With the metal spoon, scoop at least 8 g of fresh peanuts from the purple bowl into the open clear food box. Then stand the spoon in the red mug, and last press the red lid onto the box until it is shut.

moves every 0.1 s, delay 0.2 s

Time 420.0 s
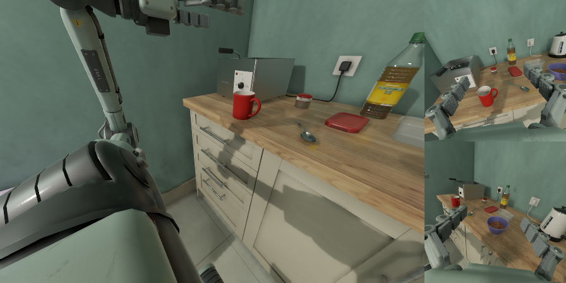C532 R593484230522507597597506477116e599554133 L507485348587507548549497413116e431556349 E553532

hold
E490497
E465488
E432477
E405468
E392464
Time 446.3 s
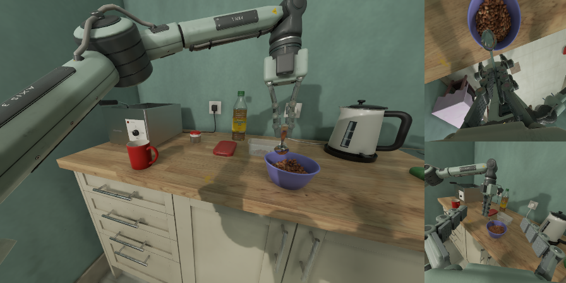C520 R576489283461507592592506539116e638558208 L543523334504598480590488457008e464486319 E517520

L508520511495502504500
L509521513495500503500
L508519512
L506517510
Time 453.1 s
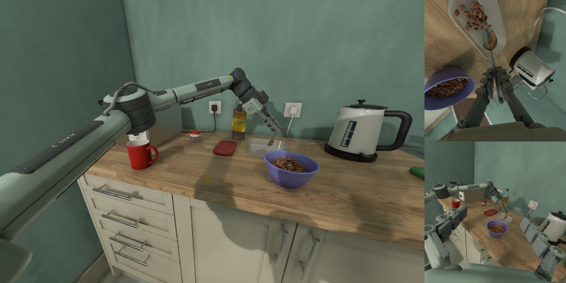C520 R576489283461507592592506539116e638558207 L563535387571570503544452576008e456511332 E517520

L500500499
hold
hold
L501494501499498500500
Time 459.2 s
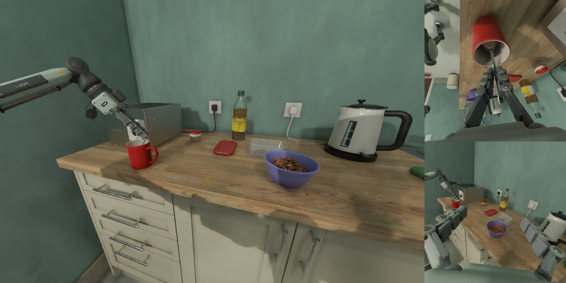C520 R576488283461507592592506539116e638558207 L438537377555581520473495596009e376522292 E517520

hold
hold
hold
L500499500
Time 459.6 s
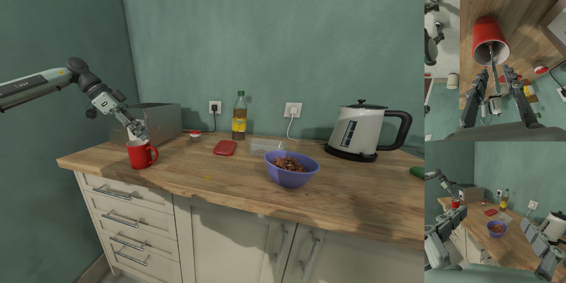C520 R576488283461507592592506539116e638558207 L438537377555581520473495596035e376522292 E517520

L498496499
L495490498
L491481497
L489475496500500500503
L491472496501501501500
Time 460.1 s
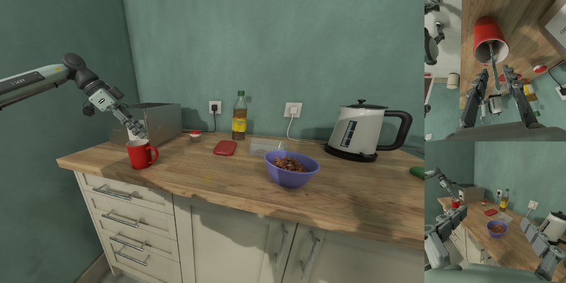C520 R576488283461507592592506539116e638558207 L436534376555581520473495596035e376521292 E517520

L495472497502503502500
L505477499504507504500
L515481502506510505500
L523485505507512506500
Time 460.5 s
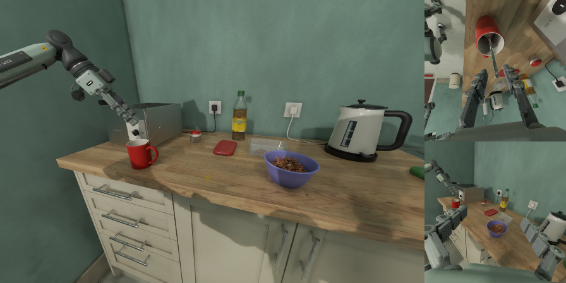C520 R576488283461507592592506539116e638558207 L433521375554582520476493597038e378517294 E517520

L528488506508513507500
L530489506509514508500e516482512
L529489506509514508500e516482510
L529489506509513507500
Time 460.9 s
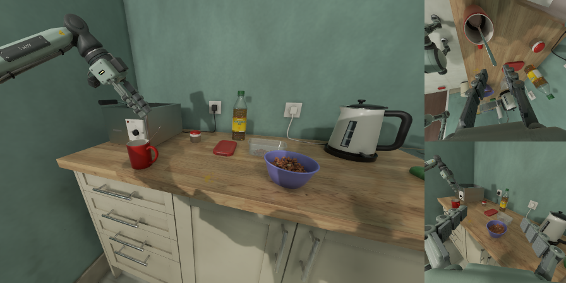C520 R576488283461507592592506539116e638558207 L444515377549585519496480598038e384511299 E517520

L529490506509513507500
L529492506509514507500
L529494506509514507500
L529500507509514507500
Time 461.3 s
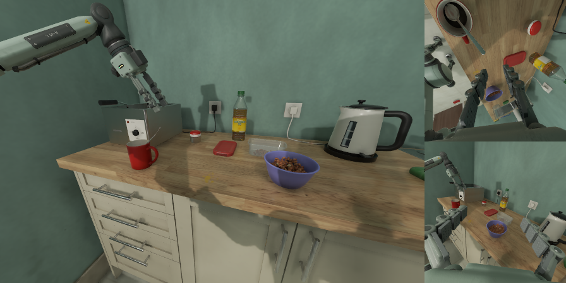C520 R576489283461507592592506539116e638558207 L457511380543588521520468592038e392503305 E517520

L530506507509514507500
L530510506509514507500
L529510506509514507500
L529511506509514507500
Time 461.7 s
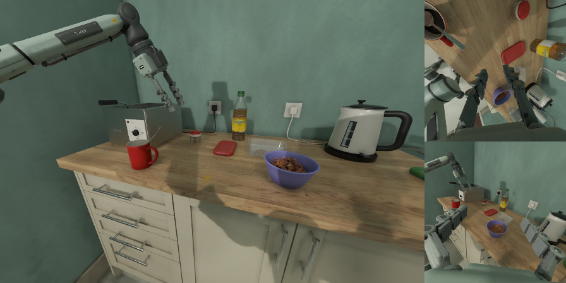C520 R576489283461507592592506539116e638558207 L472512383537589525547459578038e402499311 E517520

L529511506509514508500
L529511506509514507500e516494507
L530512506509514507500
L529511506509514507500
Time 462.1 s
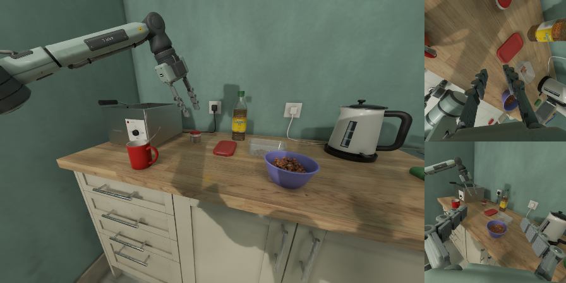C520 R576489283461507592592506539116e638558207 L483516385533590528565457562038e407498314 E517520

L529511506509514507500
L530511507509514507500
L530511506509514507500
L530511506509514507500
